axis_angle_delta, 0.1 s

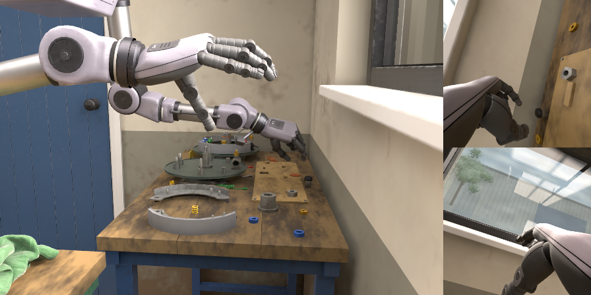R 381 -256 310, 70 26 -67, 71 -17 68, 96, tips 15 -12 123, 26 105 124, 5 106 125, -16 106 122, -40 102 103. L 512 387 91, 45 43 -78, -85 46 -25, 23, tips 15 -20 124, 23 -72 126, 5 -44 74, -11 -40 66, -27 -38 60. Base. Camera 423 -826 346, -11 98 -19, 99 11 0

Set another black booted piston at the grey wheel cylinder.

right position: 0.0 0.0 0.0; index: 0.0 0.0 0.0
left position: 1.5 -0.4 -0.5; rotation: 0.35 0.10 -0.93 16.7; gripper: 2.3; thumb: 0.0 0.0 0.0; index: 0.0 0.0 0.0; middle: 0.0 0.0 0.0; ring: 0.0 -0.1 0.0; little: 0.0 0.0 0.1
